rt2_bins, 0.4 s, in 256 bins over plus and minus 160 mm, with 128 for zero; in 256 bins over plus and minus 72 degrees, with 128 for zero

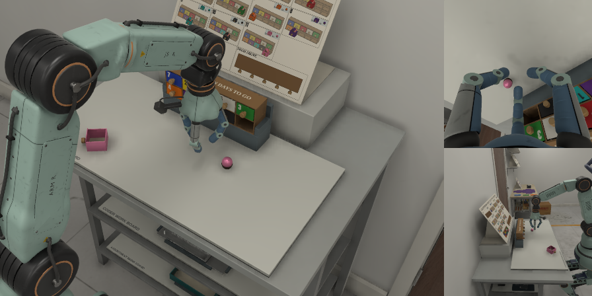R 430 -11 887, 1 0 -100, 91 41 1, 36, tips 0 -26 146, 22 13 146, -22 13 146. Base. Camera -250 -589 1732, 57 43 -70, 63 -78 3

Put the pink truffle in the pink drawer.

0 148 91 109 128 128 124 190 128 128 128 128 128 128 128 128 128 128 128 128
